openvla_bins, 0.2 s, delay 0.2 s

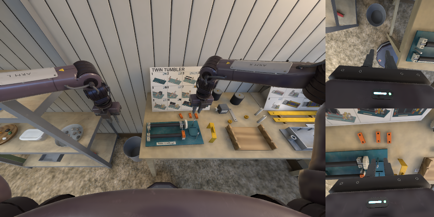R 199 16 642, 0 64 77, 100 -6 5, 21. L -259 63 583, 0 64 77, 100 -3 3, 30. Base. Head 0 50. Camera 625, 0 -64 -77

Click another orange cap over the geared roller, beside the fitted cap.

136 134 151 128 128 128 48 128 128 128 128 128 128 70 128 128 128 128 128
